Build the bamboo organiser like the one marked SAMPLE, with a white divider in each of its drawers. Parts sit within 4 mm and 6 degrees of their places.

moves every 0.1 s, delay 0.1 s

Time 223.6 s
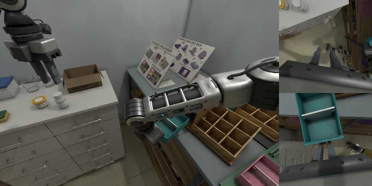C538 R514609313531592525563499423014e563531292 L426549324500600500599500486030e383523275 E508537

R510512506
R506506504
R502501501
hold
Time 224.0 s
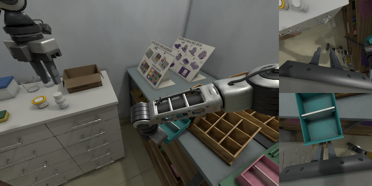C538 R517613315531592525563500423014e565532292 L426549324500600500599500486030e382523275 E508537

hold
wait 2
R500500500501499499500
hold
R500499500500500500500
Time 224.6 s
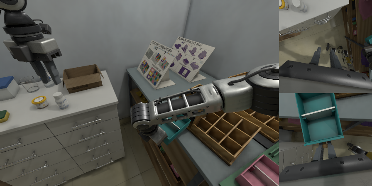C538 R517613314531591526564500423014e565532292 L426549324500600500599500486030e383523275 E508537

hold
R500500500
R502506501
R503511502
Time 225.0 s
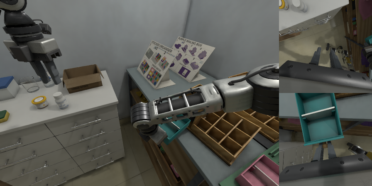C538 R517613315531592525564500423014e565532292 L426549324500600500599500486030e383523275 E508537

R503513503
R504512503
R506508503
R508503505
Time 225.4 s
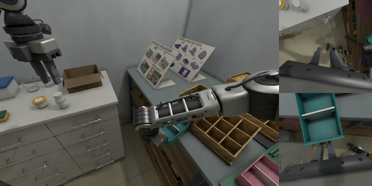C538 R519619316531592525564500423014e566536292 L426549324500600500599500486030e383523275 E508537

R506502504499500501500
R503503503499500503500
R504502503
R506501502
